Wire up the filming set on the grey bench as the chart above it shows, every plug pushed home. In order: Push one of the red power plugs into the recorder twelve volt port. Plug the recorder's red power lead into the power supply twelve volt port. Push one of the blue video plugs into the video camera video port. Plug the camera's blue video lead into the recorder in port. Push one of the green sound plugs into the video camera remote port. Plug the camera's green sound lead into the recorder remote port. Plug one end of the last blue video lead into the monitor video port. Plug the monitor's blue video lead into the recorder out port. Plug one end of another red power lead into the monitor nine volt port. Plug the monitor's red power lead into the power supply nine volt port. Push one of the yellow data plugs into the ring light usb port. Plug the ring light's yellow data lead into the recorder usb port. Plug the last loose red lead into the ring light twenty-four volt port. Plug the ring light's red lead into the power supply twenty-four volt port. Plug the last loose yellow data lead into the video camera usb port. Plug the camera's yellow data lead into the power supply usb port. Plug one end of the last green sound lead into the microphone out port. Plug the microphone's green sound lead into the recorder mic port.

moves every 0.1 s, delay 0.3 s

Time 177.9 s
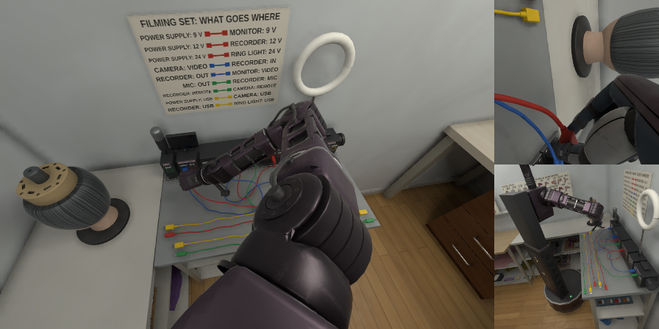C552 R453648350470577556410497456003t511528604i514549605m505537555r492535549l482534545e539572343 E441552

R496515519501508500500t502510497i501491497m500500499r500501499l500500499
R497509514500504500500t502511497i502490496
R498503507t502509497i501491497r500501499
Rt502506499i501495499
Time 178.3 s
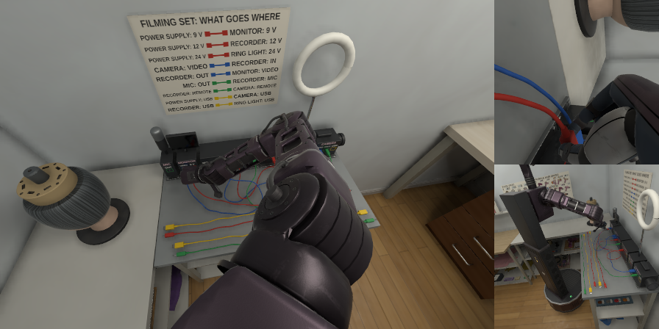C552 R452655360483577562403497476002t511528604i514549605m505537554r491535549l482535544e534578341 E441552

Rt501505499i500496499m500500501
Rr500499501l501500501
Rm500500502r500499502
Rl501499502
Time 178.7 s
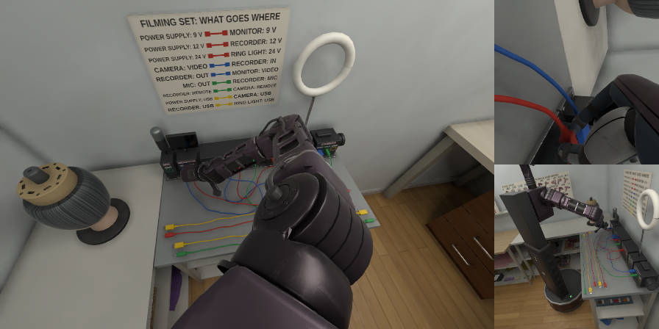C552 R451657363484577562402497479003t512528604i513549605m505537554r491536548l482535543e532580341 E441552

hold
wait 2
R500499502498502501500
R500498504496504502500
R500498505497503502500
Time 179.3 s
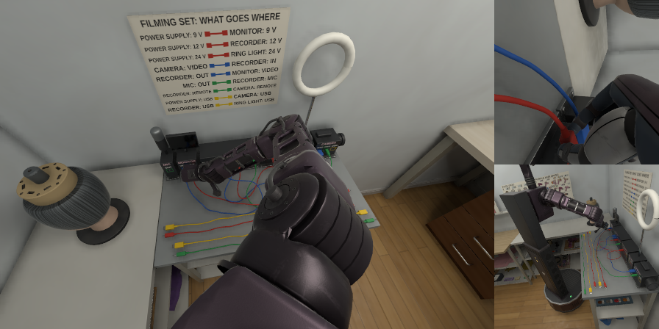C552 R451657363484577562402497478003t512528604i513550605m505537555r491535550l482534545e532580341 E441552

R500499505499502501500
R499499504
R498499503
hold
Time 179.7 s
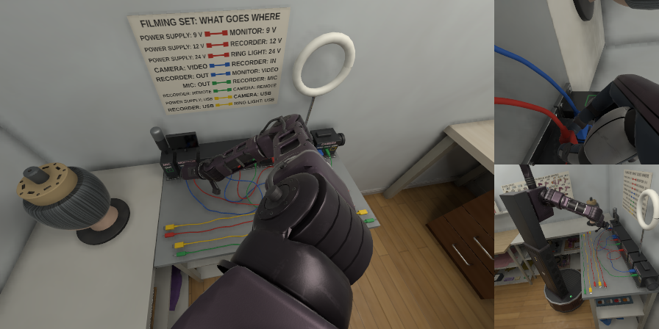C552 R451656364485579560402494482003t512528604i513550605m505537555r491535550l482534545e532580341 E441552

hold
Rt501507498i501494498
Rt501508497i501493497m500500499r500500499l500501499
Rt501510497i502492497r500501498
